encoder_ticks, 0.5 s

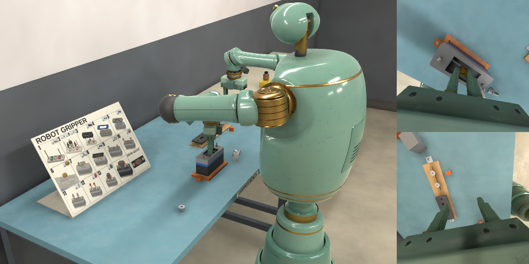R joints 70 57 -62 109 123 -125 0, 445 -304 182, 0 -1 -100, -100 -2 0, 66. L joints 88 14 -103 104 107 -92 -37, 383 12 90, 1 0 -100, 41 -91 0, 18. Torso joints 382. Base. Camera -373 1303 845, 49 -77 -41, -85 -53 -2
2843,2702,1345,3287,3447,621,2047,66,3052,2212,872,3228,3263,1001,1624,18,382,0,0,2048

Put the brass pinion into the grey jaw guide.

2844,2702,1345,3288,3447,621,2048,66,3049,2212,871,3226,3260,1002,1623,33,382,0,0,2048
